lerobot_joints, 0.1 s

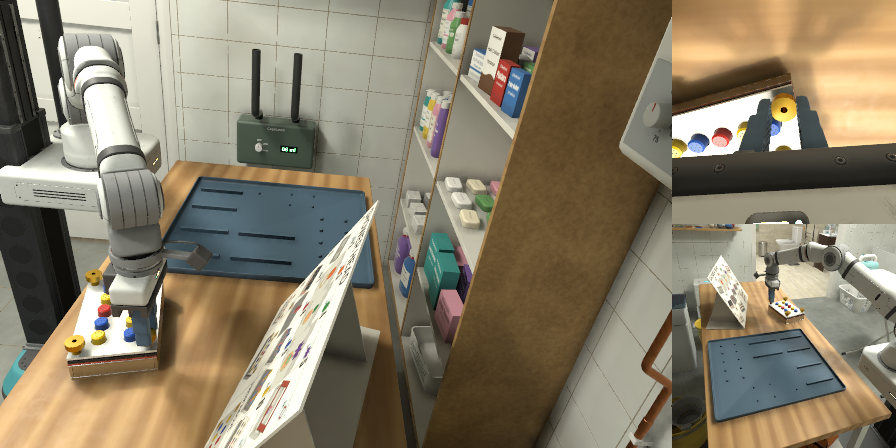R joints 62 60 49 0 71 -65, 407 -639 78, 0 0 -100, 6 -100 0, 23. Torso joints 485. Base. Camera 643 -1196 614, 4 86 -50, 99 1 10
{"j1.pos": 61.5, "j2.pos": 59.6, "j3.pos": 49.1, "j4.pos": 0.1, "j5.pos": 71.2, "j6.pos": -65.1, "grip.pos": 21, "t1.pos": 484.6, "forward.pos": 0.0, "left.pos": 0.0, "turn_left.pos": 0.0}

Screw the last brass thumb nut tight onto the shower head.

{"j1.pos": 61.5, "j2.pos": 59.6, "j3.pos": 49.1, "j4.pos": 0.0, "j5.pos": 71.1, "j6.pos": -36.5, "grip.pos": 16, "t1.pos": 484.6, "forward.pos": 0.0, "left.pos": 0.0, "turn_left.pos": 0.0}
